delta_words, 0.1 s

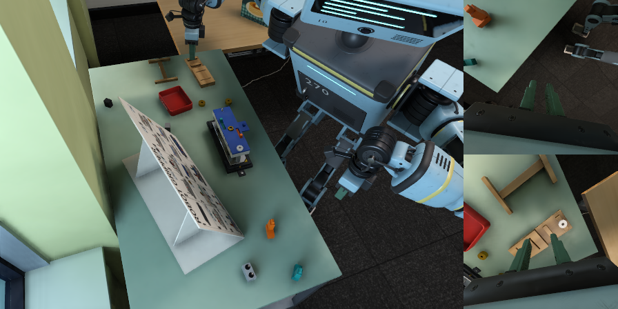R -82 791 1040, 0 100 -2, -1 2 100, 38. L 373 745 426, 0 100 0, 64 0 77, 19. Base. Camera 874, 7 81 58, 100 -9 0

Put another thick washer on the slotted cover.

R left 6 down 12 away 42 cw 3 L right 0 B500500500
